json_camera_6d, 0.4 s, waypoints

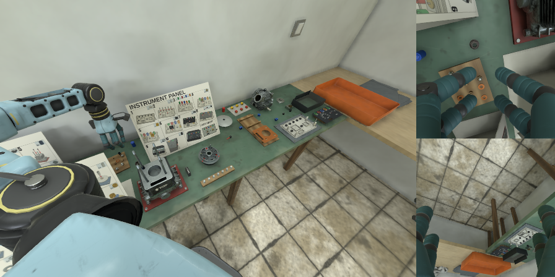R 482 169 281, 17 40 90, -85 -39 34, 112, tips 19 -66 131, 19 66 131, -19 66 131, -19 -66 131. L -380 19 648, 5 75 65, 27 62 -73, 20, tips 19 18 131, 19 -18 131, -19 -18 131, -19 18 131. Base. Head 31 49. Camera 1460, 0 -66 -75
{"right": {"position": [0.482, 0.169, 0.281], "rotation": [-0.492, 0.827, -0.274, -0.853, -0.395, 0.341], "gripper": 0.112, "thumb": [0.019, -0.066, 0.131], "index": [0.019, 0.066, 0.131], "middle": [-0.019, 0.066, 0.131], "ring": [-0.019, -0.066, 0.131]}, "left": {"position": [-0.380, 0.019, 0.648], "rotation": [0.961, -0.215, 0.177, 0.274, 0.620, -0.735], "gripper": 0.020, "thumb": [0.019, 0.018, 0.131], "index": [0.019, -0.018, 0.131], "middle": [-0.019, -0.018, 0.131], "ring": [-0.019, 0.018, 0.131]}, "base": [0.000, 0.000, 0.000], "head": [0.548, 0.850]}

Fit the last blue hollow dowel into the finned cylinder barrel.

{"right": {"position": [0.482, 0.169, 0.281], "rotation": [-0.492, 0.827, -0.274, -0.853, -0.394, 0.342], "gripper": 0.112, "thumb": [0.019, -0.066, 0.131], "index": [0.019, 0.066, 0.131], "middle": [-0.019, 0.066, 0.131], "ring": [-0.019, -0.066, 0.131]}, "left": {"position": [-0.422, 0.034, 0.703], "rotation": [0.941, 0.221, -0.255, -0.337, 0.669, -0.663], "gripper": 0.019, "thumb": [0.019, 0.018, 0.131], "index": [0.019, -0.018, 0.131], "middle": [-0.019, -0.019, 0.131], "ring": [-0.019, 0.019, 0.131]}, "base": [0.000, 0.000, 0.000], "head": [0.548, 0.850]}
